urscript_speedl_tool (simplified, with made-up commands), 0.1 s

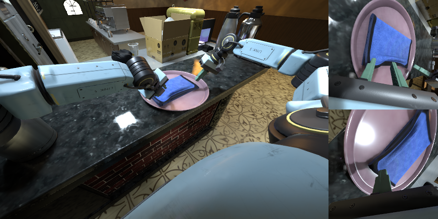R 188 324 567, -48 87 13, -87 -47 -14, 0. L -17 310 432, 25 74 63, 69 -59 42, 39. Camera 1398, 0 71 70, 100 0 0

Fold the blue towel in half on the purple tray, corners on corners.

right: speedl(in_tool([0.003, 0.000, 0.007, 0.00, 0.00, 0.00]), a=5)
right: rq_move(255)
left: speedl(in_tool([-0.007, -0.003, -0.005, 0.00, 0.00, 0.00]), a=5)
left: rq_move(165)
